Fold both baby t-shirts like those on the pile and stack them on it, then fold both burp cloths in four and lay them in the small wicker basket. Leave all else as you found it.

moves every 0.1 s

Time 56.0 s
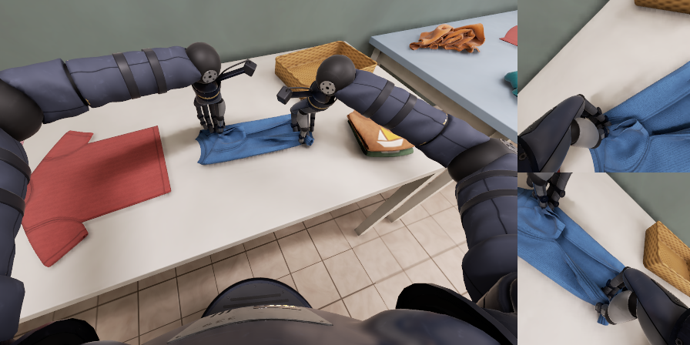C555 R532610360508597477470524592007t515536624i521557626m504559625r487558622l471561610e603574307 L474607366509596473530472409000t514458623i521444626m504446624r487442622l472441610e412545308 E495555

R500500501509500503500t500484500i500518498m500516499r501512500 L499499501504500501500t502520502i499484500r501490500l500491500
R500499501509500503500t500490500i500511499m500507499r501508500 L499499501504500501500i500491499m500492501r500494500l501494499
R500499501508500503500t500497500i500503500m500500499 L499498502505500502500t500503500i500497499m500496500e499494499
R500500500508500503500i500499501 L499498501505500502500i500502500r500499500
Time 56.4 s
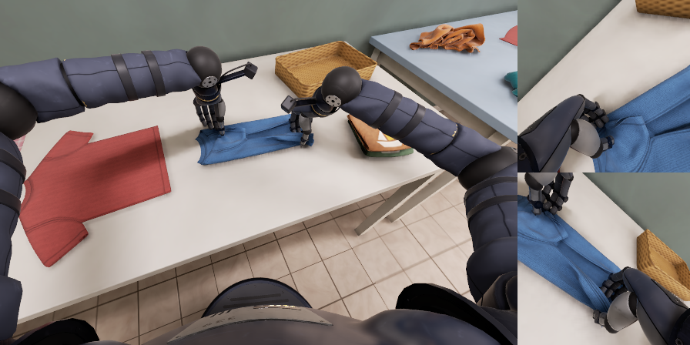C555 R532610361503600491469510595032t515524624i521570625m504570625r488569622l472572609e607576304 L473607367507598480531479407024t515473625i521433625m504435625r487434622l472433609e411544308 E495555

R500500500509500503500t500503500i500501500m500501500r500499500l500498500 L500498501505500501500t500498500l500499500
R500500501509500503500t500507499i500499500m500501500r500497499l500497500 L500499501504500501500i500501500
R500499501508500503500t501510499i500498500m500499500 L499499501504500502500
R500500501508500503500t501509499i500497500 L500499501504500502500
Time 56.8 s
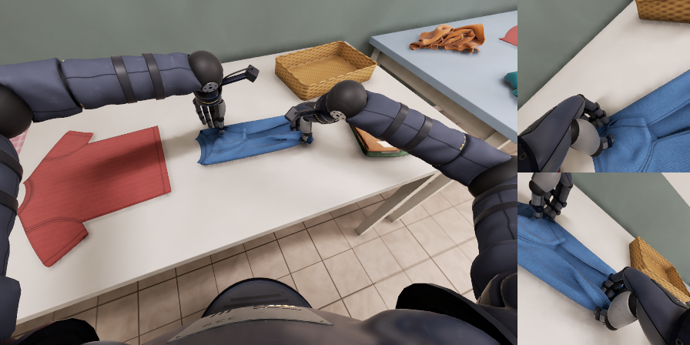C555 R532610362498600504469496595023t516531623i521569625m504570625r488567621l472569609e610577300 L473607368504599487531486406022t515472624i521435625m504435625r487434622l472432609e411543307 E495555

R500500501509500503500r500499500l501499500 L500499501505500502500
R500500500508500502500t500501500m500498500r500498500l501497500 L500499501505500501500
R500500500505500501500t499499501r500497500
Rt499498501
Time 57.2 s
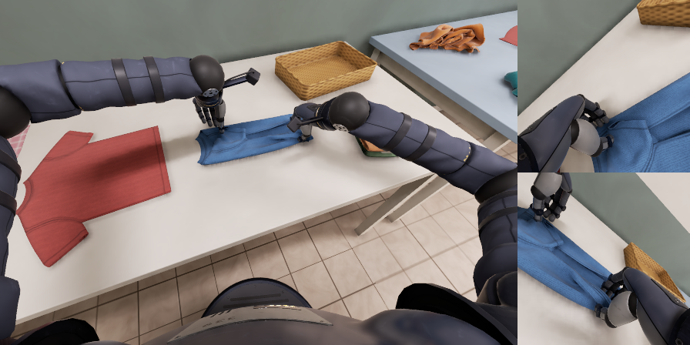C555 R532610362496599513469486594019t516534623i521568625m504567625r488564621l473566609e613579297 L473606368503600492531491405022t515472624i521435625m504435625r487434622l472432609e410543307 E495555

Rt499498501r500498500l500498500
Rm500499500
Rt500499500r500499500
Rl500499500
Rt500499500r500499500
L500499500t500504500i500496500m500496500r500496500l500496500
R500498500502500501500 L499496500500502501500t500512500i500488500m500488500r500490500l500488500
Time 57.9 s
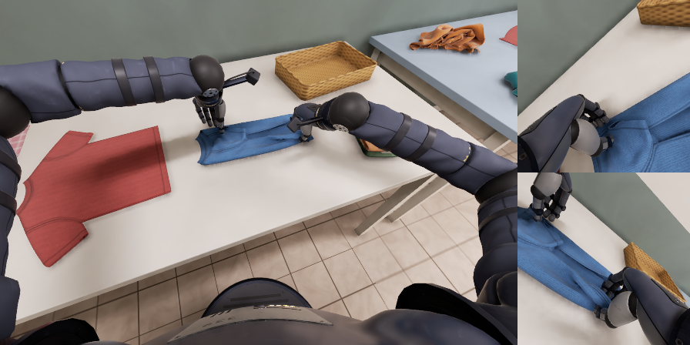C555 R532610362496599513469486594021t515532624i521568625m504566625r488562621l473564609e613579297 L473606368503600492531491405024t515472624i521434625m504434625r487434622l472431609e410543307 E495555

R501497499504500501500 L498492501501504501500r500490500l500490500
R502496499505500502500 L498489501501506500500r500492500l500493500
R502496500505500502500 L498488501501507500500
R502496500506500502500t500499500 L498487501502507500500
